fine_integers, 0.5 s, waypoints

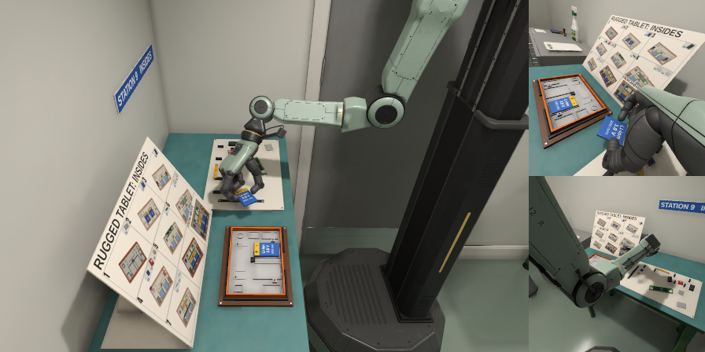R 543 89 53, -19 30 -93, 84 55 1, 24, tips 22 26 130, 23 85 131, 8 54 76, -13 51 67. Camera 526 906 761, -4 -79 -61, -100 3 3
54284,8946,5322,-13339,-24750,-2591,2427,2246,2589,12960,2276,8461,13055,800,5391,7634,-1337,5088,6730

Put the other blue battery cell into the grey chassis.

50988,21437,5184,-5302,-27263,-1231,885,2312,3680,12625,2438,7389,12659,801,5343,7660,-1335,5092,6722
